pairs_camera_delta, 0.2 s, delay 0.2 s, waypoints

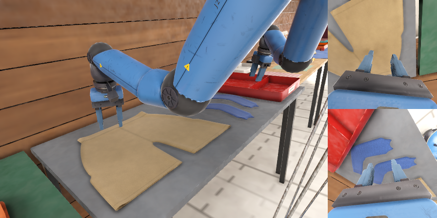R 483 -172 1136, -10 84 53, 22 54 -81, 50. L -176 48 714, 1 89 45, -96 13 -24, 50. Base. Camera 458, -8 -93 -36

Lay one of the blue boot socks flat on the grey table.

R: position x=-2 y=-3 z=+24 rotation rx=-2.1 ry=-8.1 rz=-6.5 | L: position x=-30 y=+7 z=+2 rotation rx=-2.9 ry=+5.6 rz=+0.8
